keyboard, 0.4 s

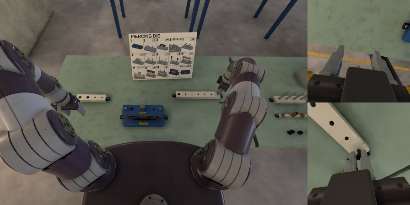R 419 814 529, 0 100 0, 50 0 86, 12. L -384 678 317, 0 100 -1, 100 0 1, 63. Base. Head -1 61. Camera 1733, 0 88 48, 100 0 0

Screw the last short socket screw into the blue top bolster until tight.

R> a48 r64 s18 q16 x12
